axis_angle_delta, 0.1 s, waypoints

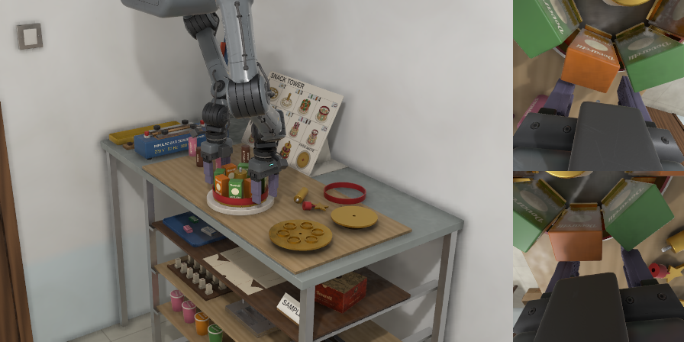R 210 -167 64, 0 0 -100, 98 18 0, 60. L 172 43 62, 0 -1 -100, -98 -17 0, 60. Base. Camera -911 -1728 935, 53 76 -38, 82 -57 1

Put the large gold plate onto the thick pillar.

right position: 0.0 0.1 4.0; rotation: -0.93 -0.17 0.33 0.1
left position: 0.0 0.1 3.7; rotation: 0.84 0.27 -0.47 0.1
base: 0.0 0.0 0.0
